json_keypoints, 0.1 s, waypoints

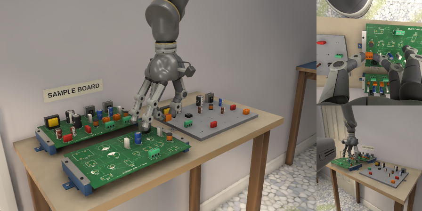R 539 -91 106, 0 0 -100, 64 77 -1, 17, tips 0 -22 175, 30 99 174, 0 18 178, -30 96 176. Base. Camera 395 658 404, 21 -92 -34, -98 -21 -2
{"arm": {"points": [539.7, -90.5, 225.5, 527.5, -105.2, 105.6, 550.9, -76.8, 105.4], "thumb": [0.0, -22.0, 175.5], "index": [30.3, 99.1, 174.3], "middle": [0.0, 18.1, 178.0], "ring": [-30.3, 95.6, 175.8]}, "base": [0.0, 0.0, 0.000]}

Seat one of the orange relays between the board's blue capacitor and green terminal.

{"arm": {"points": [576.5, -24.6, 197.2, 569.3, -33.2, 77.2, 583.3, -16.2, 77.2], "thumb": [0.0, -13.7, 172.7], "index": [30.3, 94.8, 176.2], "middle": [0.0, 3.9, 173.0], "ring": [-30.3, 94.9, 176.1]}, "base": [0.1, 0.0, 0.001]}
